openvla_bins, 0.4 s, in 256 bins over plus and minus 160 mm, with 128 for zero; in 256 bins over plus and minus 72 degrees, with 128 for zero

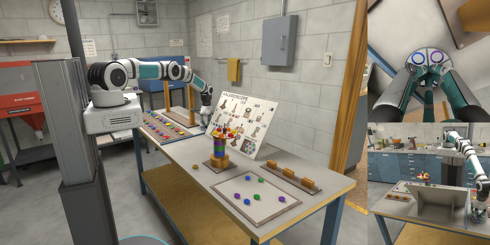R 166 23 1528, 7 94 33, 83 -24 50, 11, tips 0 -14 147, 13 -4 147, 8 11 148, -8 11 147, -12 -4 148. Base. Camera 535, -6 -95 -32

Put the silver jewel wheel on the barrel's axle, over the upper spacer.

127 111 122 128 128 128 0 128 128 128 128 128 128 128 128 128 128 128 128 128 128 128 128 128 128
